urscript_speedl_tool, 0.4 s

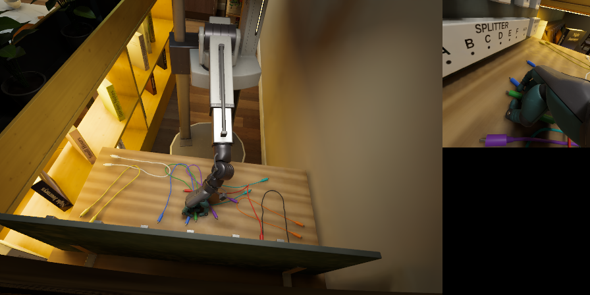R -18 899 291, 7 88 -46, -99 -1 -16, 7, tips 17 29 104, 18 64 104, 7 36 87, -8 31 78, -18 32 70. Base. Camera 899, 8 81 58, 100 -9 0

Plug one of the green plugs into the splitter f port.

speedl(in_tool([-0.004, -0.001, 0.006, 0.00, 0.00, 0.00]), a=5)
rq_move(231)
set_thumb([0.000, 0.000, 0.000])
set_index([0.000, 0.003, 0.001])
set_middle([0.000, 0.000, 0.000])
set_ring([0.000, 0.000, 0.000])
set_little([0.000, 0.000, 0.000])
set_base([0.000, 0.000, 0.000])
